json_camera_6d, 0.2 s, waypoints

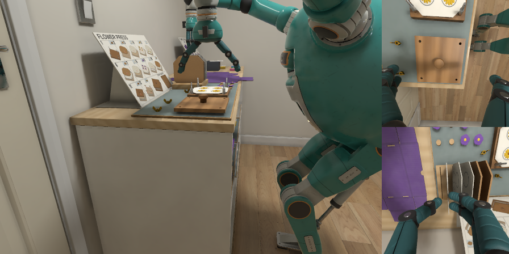R 9 -401 1183, 4 94 35, -23 35 -91, 12, tips 0 -15 145, 12 14 146, -12 14 146. L 56 -180 736, 6 91 42, 97 4 -23, 126, tips 0 91 135, 12 -90 136, -12 -90 136. Base. Camera 1016, -4 -94 -34
{"right": {"position": [0.009, -0.401, 1.183], "rotation": [0.972, 0.041, -0.230, -0.230, 0.345, -0.910], "gripper": 0.012, "thumb": [0.000, -0.015, 0.145], "index": [0.012, 0.014, 0.146], "middle": [-0.012, 0.014, 0.146]}, "left": {"position": [0.056, -0.180, 0.736], "rotation": [0.220, -0.420, 0.881, 0.974, 0.036, -0.226], "gripper": 0.126, "thumb": [0.000, 0.091, 0.135], "index": [0.012, -0.090, 0.136], "middle": [-0.012, -0.090, 0.136]}, "base": [0.000, 0.000, 0.000]}

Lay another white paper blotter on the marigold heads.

{"right": {"position": [0.009, -0.387, 1.184], "rotation": [0.972, 0.040, -0.229, -0.229, 0.346, -0.910], "gripper": 0.013, "thumb": [0.000, -0.016, 0.145], "index": [0.012, 0.014, 0.146], "middle": [-0.012, 0.014, 0.146]}, "left": {"position": [0.056, -0.180, 0.736], "rotation": [0.220, -0.420, 0.881, 0.973, 0.036, -0.226], "gripper": 0.126, "thumb": [0.000, 0.091, 0.135], "index": [0.012, -0.089, 0.137], "middle": [-0.012, -0.090, 0.136]}, "base": [0.000, 0.000, 0.000]}
